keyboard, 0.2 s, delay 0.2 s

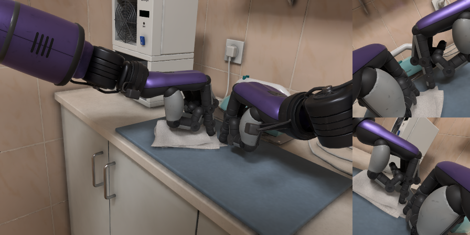R 156 328 712, -25 84 47, -15 -52 84, 0, tips 37 77 141, 30 83 218, 11 76 130, -17 70 116, -39 68 105. L 115 329 760, 53 85 9, -73 50 -47, 0, tips 37 -77 140, 31 -82 217, 10 -76 130, -18 -70 115, -39 -68 104. Camera 1204, 3 37 93, 100 -7 0

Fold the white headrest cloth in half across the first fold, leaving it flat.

R> a1 f1 w1 i1
